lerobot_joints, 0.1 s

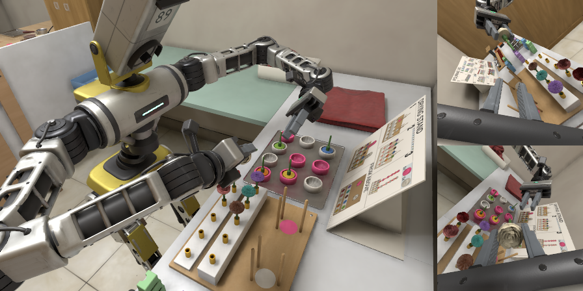R joints 92 51 -83 116 -46 39 -98, 392 0 1088, 0 92 -38, 56 31 76, 39. L joints 99 70 -99 101 -18 60 -135, 429 170 1066, 2 -95 -32, -58 25 -77, 26. Torso joints 368. Base. Camera 655 -426 1489, -49 63 -60, 81 59 -4
{"right_j1.pos": 91.6, "right_j2.pos": 51.3, "right_j3.pos": -82.6, "right_j4.pos": 115.6, "right_j5.pos": -46.3, "right_j6.pos": 38.7, "right_j7.pos": -98.3, "right_grip.pos": 35, "left_j1.pos": 98.7, "left_j2.pos": 70.3, "left_j3.pos": -98.7, "left_j4.pos": 101.0, "left_j5.pos": -17.9, "left_j6.pos": 60.1, "left_j7.pos": -134.9, "left_grip.pos": 24, "t1.pos": 367.6, "forward.pos": 0.0, "left.pos": 0.0, "turn_left.pos": 0.0}

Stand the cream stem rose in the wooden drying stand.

{"right_j1.pos": 100.0, "right_j2.pos": 49.6, "right_j3.pos": -87.0, "right_j4.pos": 116.7, "right_j5.pos": -51.9, "right_j6.pos": 43.8, "right_j7.pos": -88.3, "right_grip.pos": 30, "left_j1.pos": 101.7, "left_j2.pos": 71.0, "left_j3.pos": -99.6, "left_j4.pos": 97.5, "left_j5.pos": -26.1, "left_j6.pos": 66.4, "left_j7.pos": -130.5, "left_grip.pos": 24, "t1.pos": 367.6, "forward.pos": 0.0, "left.pos": 0.0, "turn_left.pos": 0.0}
